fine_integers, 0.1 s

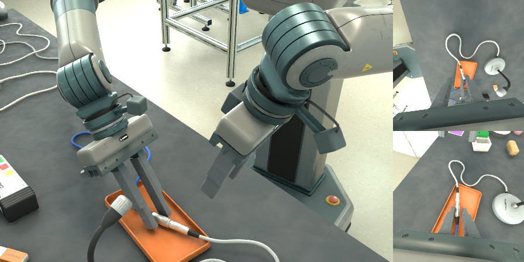R 737 119 23, 2 54 -84, 100 -3 0, 24. L 714 234 157, -1 -37 -93, 100 -2 0, 41. Camera 1125 499 608, -64 -48 -60, -60 80 0
73670,11946,2251,-19290,-18708,-5686,2387,71442,23447,15716,20350,19922,-3936,4147

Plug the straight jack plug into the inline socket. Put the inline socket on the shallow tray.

73670,11965,2275,-19308,-18708,-5697,2986,71449,23428,15699,20353,19927,-3931,4147
